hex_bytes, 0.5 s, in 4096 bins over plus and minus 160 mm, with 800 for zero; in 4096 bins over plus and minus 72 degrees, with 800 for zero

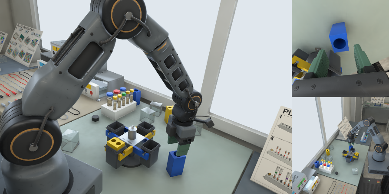R 154 464 598, 0 100 0, 35 0 -94, 56. Base. Camera 591, 4 43 90, 100 -9 0

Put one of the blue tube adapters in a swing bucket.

87D7F89AB8008008008B1800800800
